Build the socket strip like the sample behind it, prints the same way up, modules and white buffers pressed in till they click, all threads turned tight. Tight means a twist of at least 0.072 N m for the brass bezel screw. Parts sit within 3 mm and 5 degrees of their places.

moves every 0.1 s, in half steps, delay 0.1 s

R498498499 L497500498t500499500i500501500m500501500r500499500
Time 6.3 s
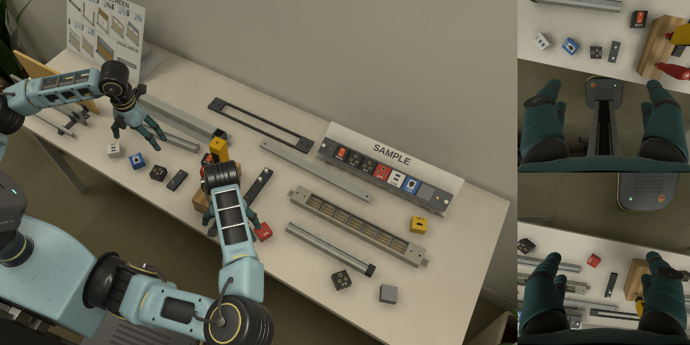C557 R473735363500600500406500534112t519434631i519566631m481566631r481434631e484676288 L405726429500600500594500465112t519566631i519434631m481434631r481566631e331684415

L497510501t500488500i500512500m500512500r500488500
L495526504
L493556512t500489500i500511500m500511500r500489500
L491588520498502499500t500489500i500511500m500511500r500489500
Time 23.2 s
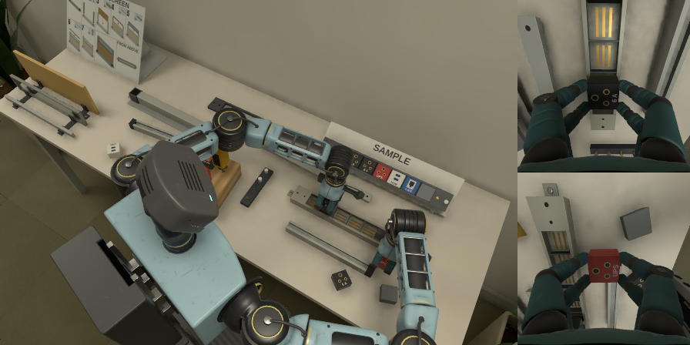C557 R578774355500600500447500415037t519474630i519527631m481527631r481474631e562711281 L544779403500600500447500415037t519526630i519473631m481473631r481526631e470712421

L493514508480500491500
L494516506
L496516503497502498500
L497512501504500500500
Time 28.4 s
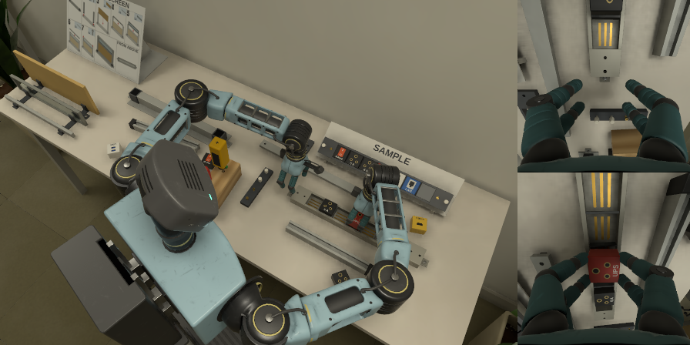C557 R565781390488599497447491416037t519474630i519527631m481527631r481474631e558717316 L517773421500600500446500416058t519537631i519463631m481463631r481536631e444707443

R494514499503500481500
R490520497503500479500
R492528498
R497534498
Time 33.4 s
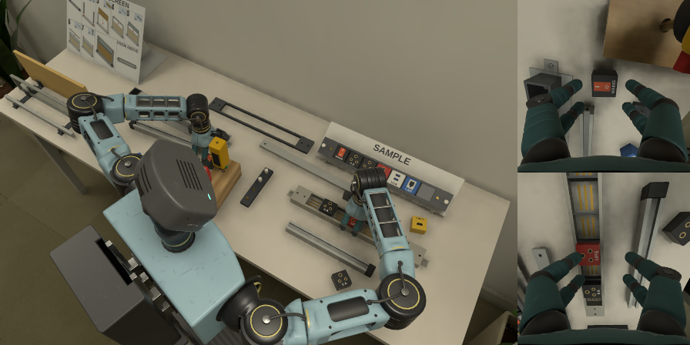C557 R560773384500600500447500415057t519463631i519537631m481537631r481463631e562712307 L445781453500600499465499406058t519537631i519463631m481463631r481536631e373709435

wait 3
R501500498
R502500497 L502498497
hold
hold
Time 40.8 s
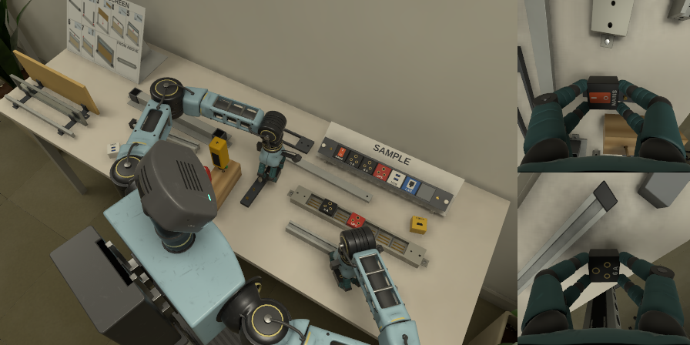C557 R549778346500600500532500405037t519474630i519527631m481527631r481474630e559713271 L503774428500600500457500410036t519525630i519472631m481473631r481525631e427710448

R501476556 L653500409501516498500
R498490545 L635500417501514498500
R499496527 L607500431499514497500
L572502453499510497500
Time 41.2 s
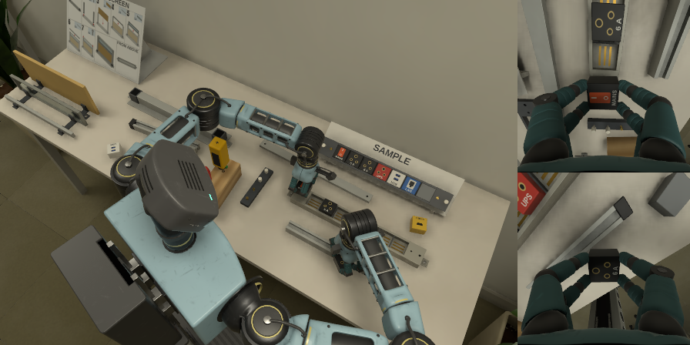C557 R550774355500600499532499405037t519474630i519527631m481527631r481474630e562710279 L527774414499600500450500414036t519525630i519472631m481473631r481525631e452710438

L538510473
L516514488
hold
hold
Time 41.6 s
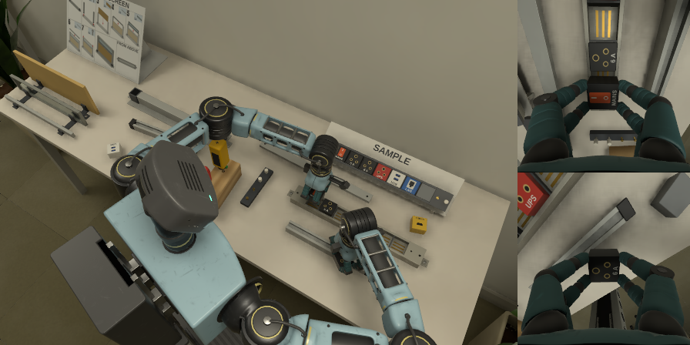C557 R550774355500600500532500405037t519474630i519527631m481527631r481474630e562711280 L534776409499600500447500415036t519525630i519472631m481473631r481525631e461712431

L497500501501500498500
hold
L497498501
hold
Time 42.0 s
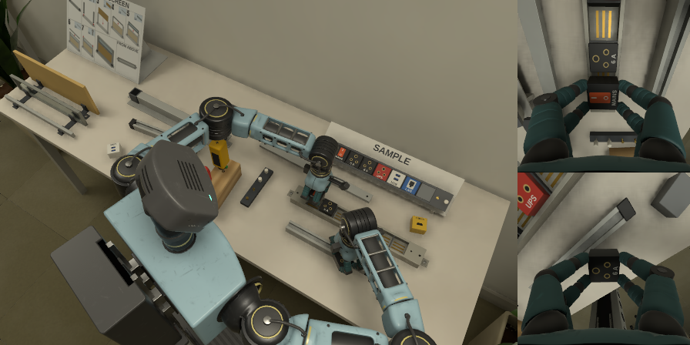C557 R550774355500600500532500405037t519474630i519527631m481527631r481474630e562711280 L534776409500600500447500415036t519525630i519472631m481473631r481525631e461712431

hold
L500502500500500504500
L500508500501500510500
L500518500500500516500
L500524500499500518500
L500526500
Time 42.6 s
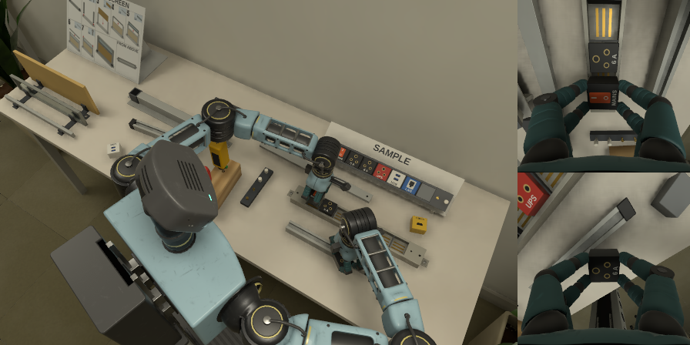C557 R550774355500600500532500405037t519474630i519527631m481527631r481474630e562711280 L534777409496600501447498415036t519525630i519472631m481473631r481525631e463713429

L499524502
L499518502500500500500
L500514500501500494500
L496514500502500485500
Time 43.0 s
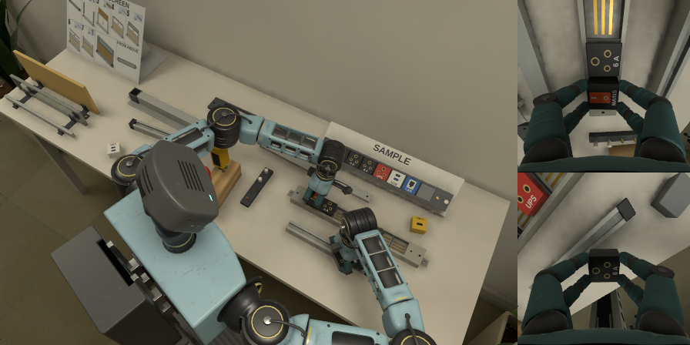C557 R550774355500600500532500405037t519474630i519527631m481527631r481474630e562711280 L535782409490599500447495415036t519525630i519472631m481473631r481525631e466715426

L491518500503500479500
L491524500502500480500
L494530499
L496538500
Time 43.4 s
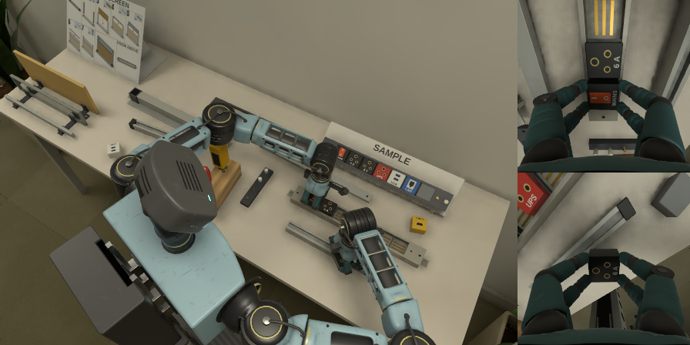C557 R549774355500600500532500405037t519474630i519527631m481527631r481474630e562711280 L534783409498600501447500415036t519525630i519473631m481473631r481526631e462715430

L498540499
Rt500534485r500549468 L498540499t500466483i500550467m500550467r500451467
hold
L497522501
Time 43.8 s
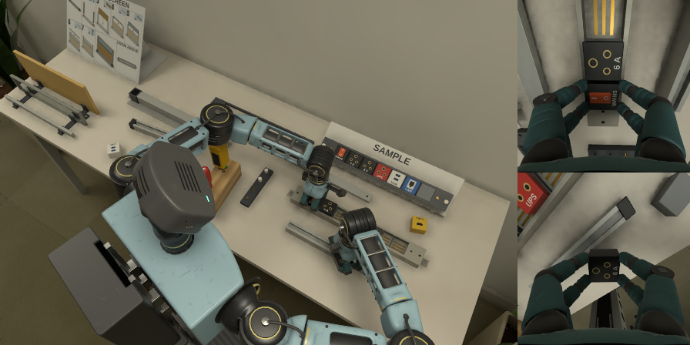C557 R549774355500600500532500405037t519474630i519527631m481527631r481474630e562710281 L534786409501600502447502416036t519525630i519473631m481473631r481525630e462717430

L497510501
L499500502
L497494501
hold
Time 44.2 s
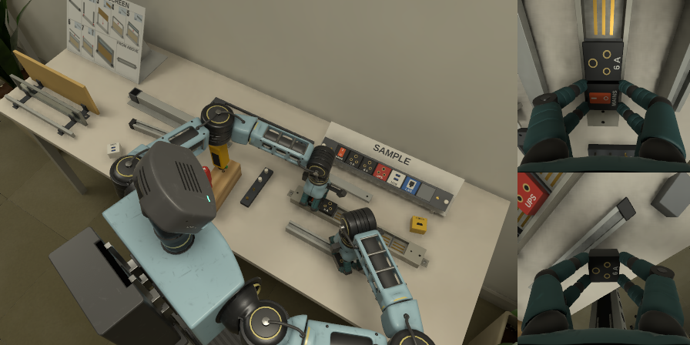C557 R550774355500600500532500405037t519474630i519527631m481527631r481474630e562711281 L534786409501600502446502416036t519525630i519473631m481473631r481525630e462717430

L498494499
hold
hold
hold
R497498498501500498500 L498496499497500501500t500482494i500530489m500530489r500471489
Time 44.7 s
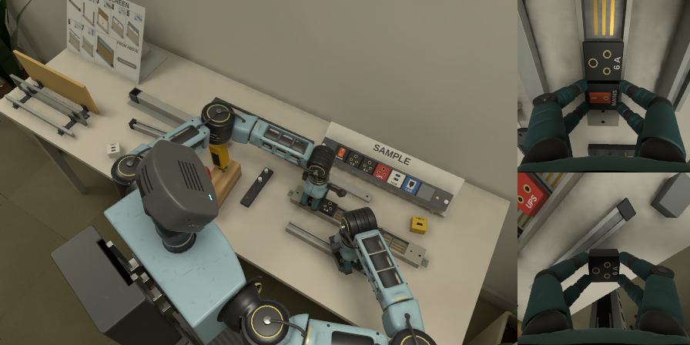C557 R550774355500600500532500405037t519474630i519527631m481527631r481474630e562711280 L534786409501600502447502416036t519525630i519472631m481473631r481525630e461716431

L498498499495500502500t500501500i500501500m500501500r500501500
Lt500502500i500498500m500498500r500502500
R499498502 L498496499t500504500i500496500m500496500r500504500
R499498513500506500500 L497484501t500506500i500493500m500493500r500507500
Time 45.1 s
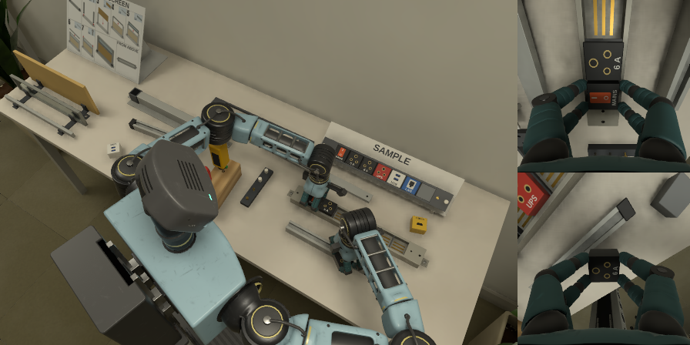C557 R550774355500600500532500405037t519474630i519527631m481527631r481474630e562710280 L534786409500600500447500415041t519528630i519471631m481471631r481528631e461716431

R500498530500516500500 L497468501t500508501i500493500m500493500r500507500
R504498559500534500500 L497446505t500505501i500496500m500495500
R506498588501554498500 L496434511m500498500
R510498622501576498500 L495442538
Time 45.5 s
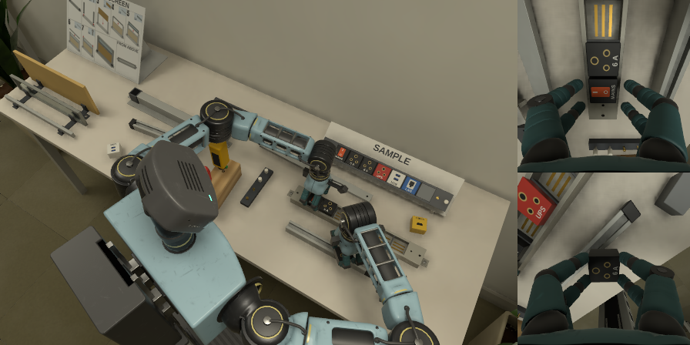C557 R550774361500600500521500402037t519474630i519527631m481527631r481474630e562711284 L534780409500600499447500416055t519535631i519464631m481464631r481535631e461715431

R511498645503592499500 L492462569
R511498650503594499500 L488480603
R509498640503586499500 L486490620
R505498610501568498500 L485496609
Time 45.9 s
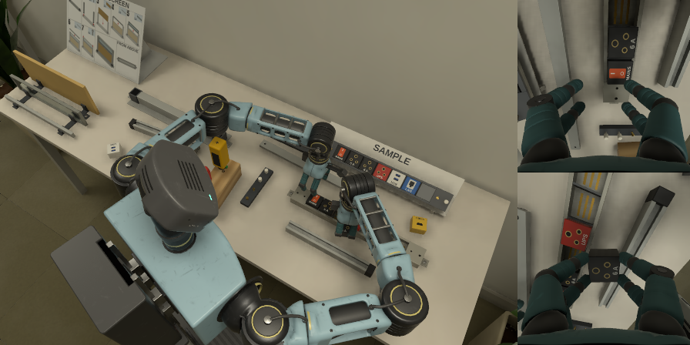C557 R553774380500600500479500402037t519474630i519527631m481527631r481474630e562712305 L533774418500600499447499415055t519535631i519464631m481464631r481535631e458711434

R504500580503550499500 L488496580
R502508547503530499500 L492498544
R502514522 L496498520
hold
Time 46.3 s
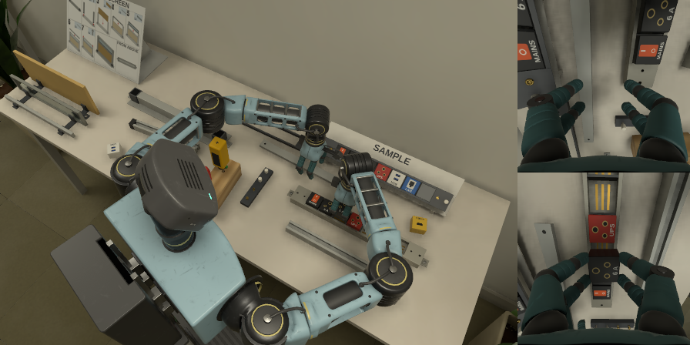C557 R554774396500600500448500414037t519474630i519527631m481527631r481474630e558713319 L532773434500600499447499415055t519535631i519464631m481464631r481535631e455711436

hold
hold
R497500498
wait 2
R502504497499500506500
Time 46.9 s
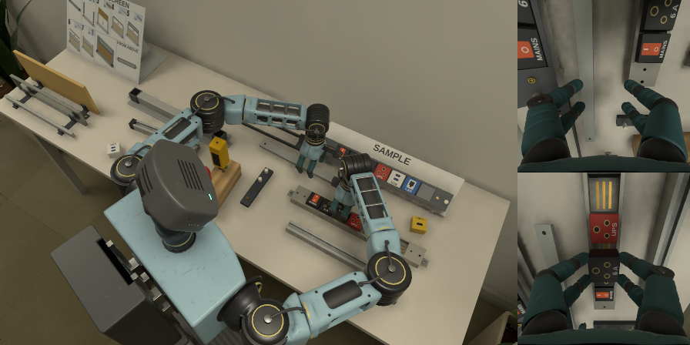C557 R554776397500600500447500415037t519474630i519527631m481527631r481474630e557714320 L532773434500600499447499415055t519535631i519464631m481464631r481535631e455711436

R506508497498500512500
R508518498497500517500
R506524497497502519500
R503526499
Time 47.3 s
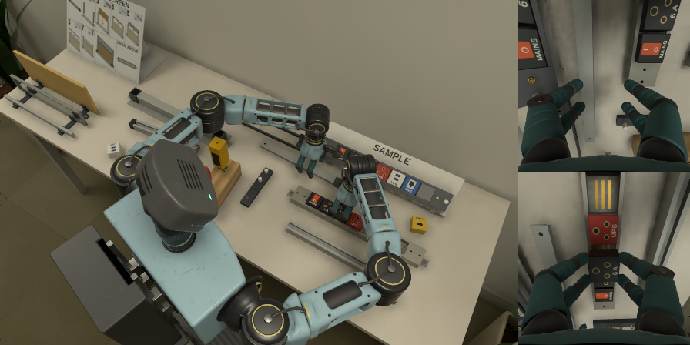C557 R554777396496600500447498415037t519474630i519527631m481527631r481474630e557715320 L532773434500600499447499415055t519535631i519464631m481464631r481535631e455711436

R501524498
R501518498500500500500
R503514499503500495500
R497512498503500486500
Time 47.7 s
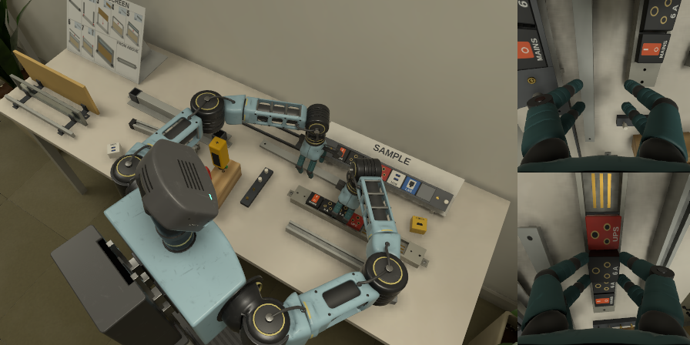C557 R555781396489599498447493415037t519474630i519527631m481527631r481474630e557718321 L532773434500600499447499415055t519535631i519464631m481464631r481535631e455711436

R492518498503500479500
R492524498502500480500
R495530497
R497536496
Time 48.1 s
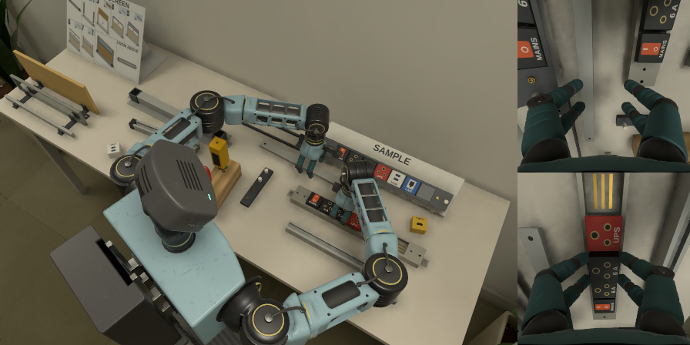C557 R555783396497600500447498415037t519474630i519527631m481527631r481474630e557718321 L532773434500600499447499415055t519535631i519464631m481464631r481535631e455711436

R499540497
R499540497t500534483
hold
R499520497
